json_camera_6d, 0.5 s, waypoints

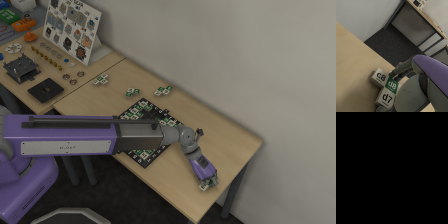R 149 265 1232, -1 67 74, 74 50 -45, 60, tips 15 10 122, 24 85 123, 7 85 123, -9 31 78, -18 32 70. Base. Camera 1907, 2 -67 -74
{"arm": {"position": [0.149, 0.265, 1.232], "rotation": [0.668, -0.547, 0.505, 0.744, 0.496, -0.448], "gripper": 0.060, "thumb": [0.015, 0.010, 0.122], "index": [0.024, 0.085, 0.123], "middle": [0.007, 0.085, 0.123], "ring": [-0.009, 0.031, 0.078], "little": [-0.018, 0.032, 0.070]}, "base": [0.000, 0.000, 0.000]}

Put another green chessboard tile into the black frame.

{"arm": {"position": [0.149, 0.265, 1.231], "rotation": [0.668, -0.541, 0.511, 0.744, 0.495, -0.449], "gripper": 0.041, "thumb": [0.015, 0.019, 0.121], "index": [0.024, 0.078, 0.123], "middle": [0.007, 0.078, 0.122], "ring": [-0.009, 0.030, 0.074], "little": [-0.017, 0.032, 0.067]}, "base": [0.000, 0.000, 0.000]}
